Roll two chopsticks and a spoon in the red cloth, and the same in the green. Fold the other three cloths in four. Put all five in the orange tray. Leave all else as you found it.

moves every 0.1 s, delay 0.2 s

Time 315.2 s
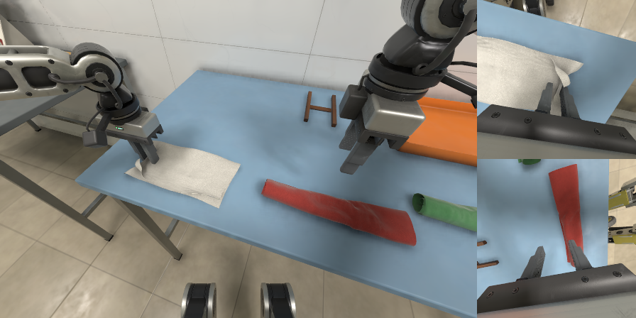C549 R542558303501600500469501405047e609510276 L441582324503600499405503532016e383515280 E500549

L503502498
L503503498500500500497
L503503499
L503502499500501500497
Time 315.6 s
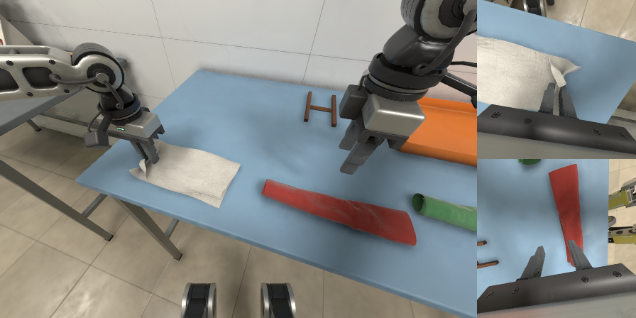C549 R542558303501600500469501405047e609510276 L442582323503600499405503531008e384515280 E500549

hold
hold
L500503500
L500503500499500500497
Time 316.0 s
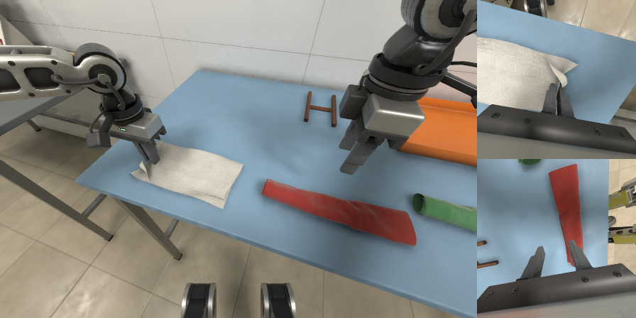C549 R542558303501600500469501405047e609510276 L443582323503600500405503532005e384515281 E500549

hold
hold
L500503499500500500504
hold
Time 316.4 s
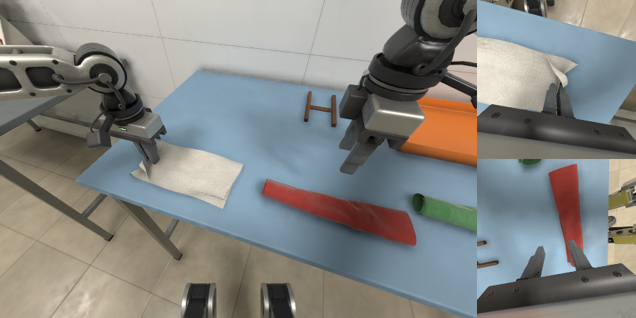C549 R542558303501600500469501405047e609510276 L443582323503600499405503532004e384515281 E500549

hold
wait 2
R505500502 L501501500500500501500
R511500503 L501498500501500503500
R517500503 L501494499501500505500
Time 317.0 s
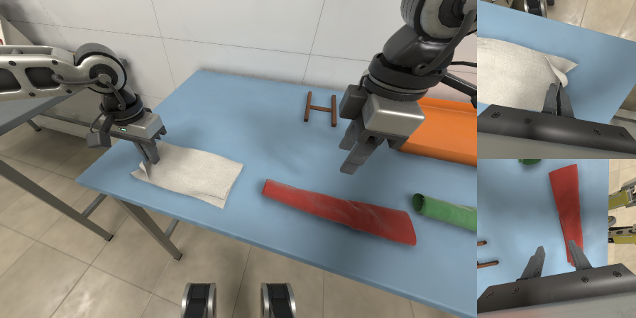C549 R543558303501600500469501405047e609510275 L443582323503600499405503532004e384515281 E500549

R521500503 L501490499502499506500
R523500502 L503488499502500506500
R522500500 L504486499502500506500
R522500497 L506484498502500507500
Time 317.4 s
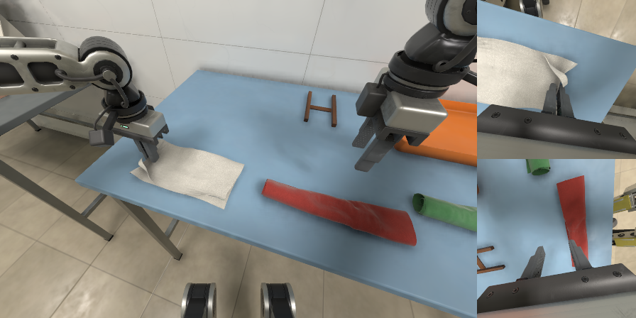C549 R552557304501600500469501405047e614512269 L444579322495600502405494532004e387512283 E500549

R522500494 L508482498503500509500
R522501492 L511481496503500510500
R521500492 L512482495503500509500
R521500492 L514484495503500509500
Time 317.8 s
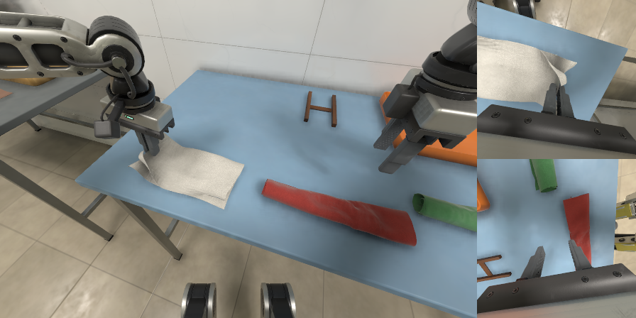C549 R560557302501600500469501405047e617515263 L446572322484599505406483531004e390508285 E500549

R521500493 L516485495503500509500
R522500493 L519488494503500509500
R522500493 L520491493503500509500
R523500492 L520495492503500509500e534488512
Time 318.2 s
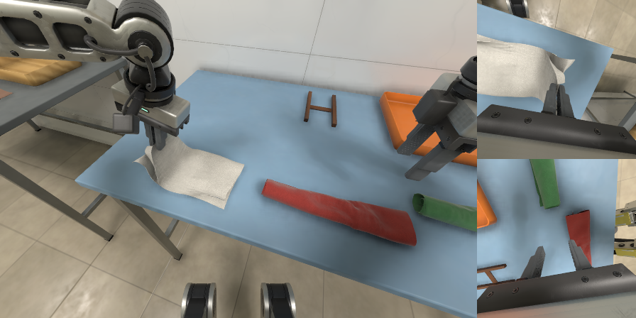C549 R569558299501600500469501405047e621518254 L453565319471595510410469530004e400502290 E500549

R525501491 L520498492503500509500e535489511
R525500492 L521500493503500509500e537491510
R522500493 L522501493503500509500e540489508
R514500496 L521502492503500509500e542486504
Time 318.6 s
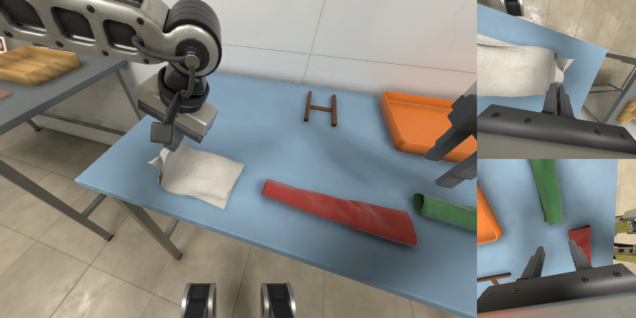C549 R579557295501600500469501405047e624521244 L462563316458590514415456528004e413497296 E500549

R506500498 L520503493503500509500e541490503
L519507493503500509500e543493501
L518510494503500509500e543495499
L514510495502500507500e534499499
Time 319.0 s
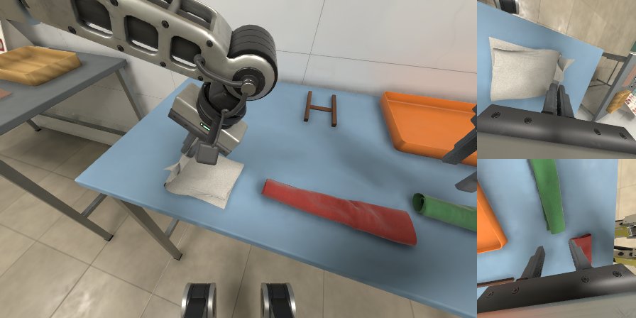C549 R584557294501600500469501405047e625523238 L471564313446582518422443526004e431492298 E500549

L509508496501500505500
L504505498
R500500500
hold
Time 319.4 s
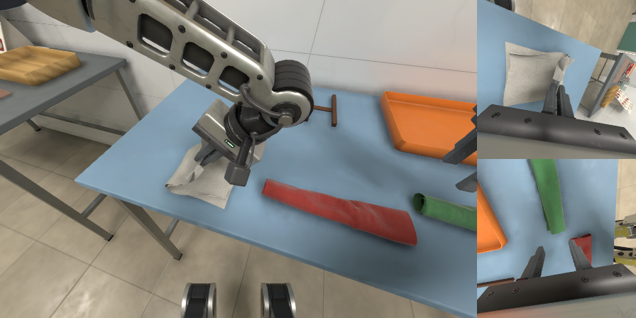C549 R584557294501600500469501405047e625523238 L476568311438576520428435524004e446491298 E500549

hold
L504503498501500501500
L507507497
L510512496500500502500
L512516495
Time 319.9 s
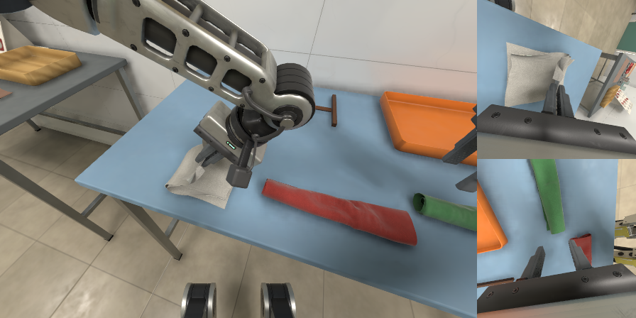C549 R584557294501600500469501405047e625523238 L477569310438576521428435524004e447492298 E500549

L513518494500500501500
L512517496
L508513499
L503508503
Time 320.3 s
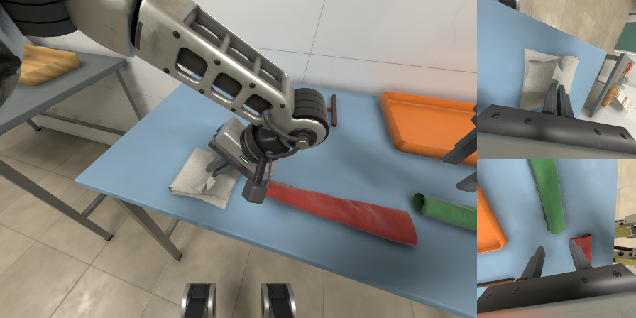C549 R584557294501600500469501405047e625523238 L481575308437575521429433524004e454497299 E500549

L500504503
hold
hold
L497498501501500500510
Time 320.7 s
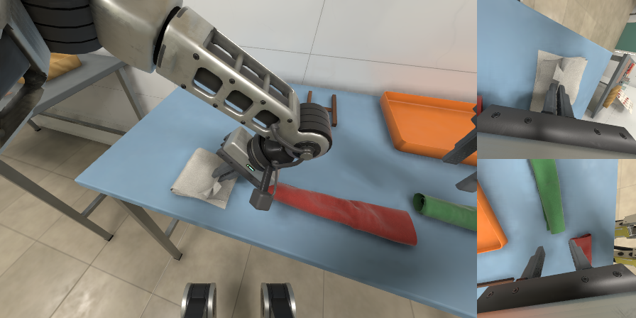C549 R584557294501600500469501405047e625523238 L483579309437575521429433524004e457500300 E500549

L496496501501500500520
L497496499
L501498496
L504499491
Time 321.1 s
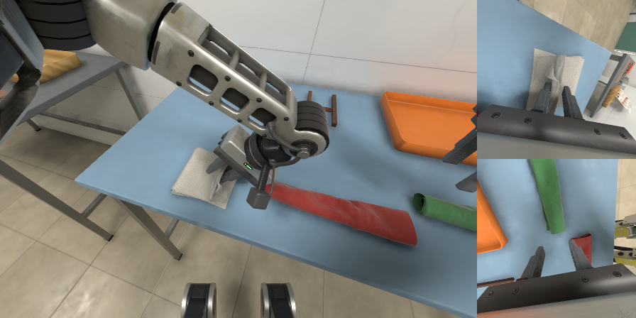C549 R584557294501600500469501405047e625523238 L482578309437574521429433523024e456499300 E500549

L506499486
L505500484
L502500484
L501500485
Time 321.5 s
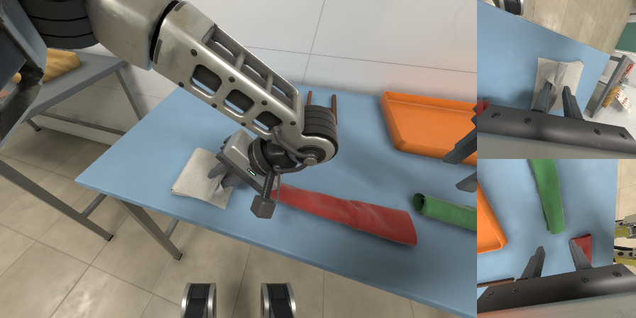C549 R584557294501600500469501405047e625523238 L484577304437574521429433523024e458499299 E500549

L502500484
L505499482
L508498481499500500500
L509496485499500498500
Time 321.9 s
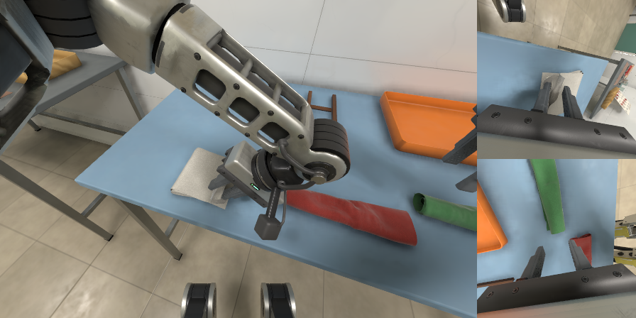C549 R584557294501600500469501405047e625523238 L485577298437574521429433523024e459498298 E500549

L508494490498500495500
L506487496497500491500e486488499
L504480499496500488500
L502480500496500489500
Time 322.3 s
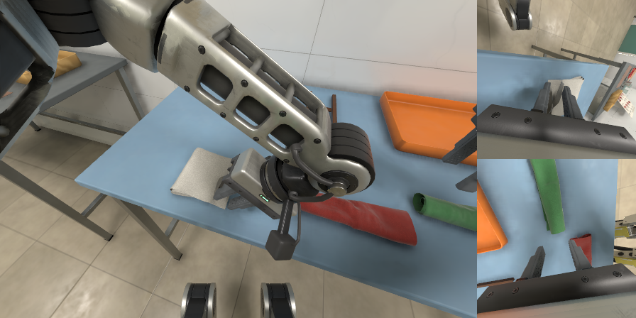C549 R584557294501600500469501405047e625523238 L489574292442579519425439525024e459496297 E500549

L501485501497500492500
L501492501
hold
L499500500500500500500
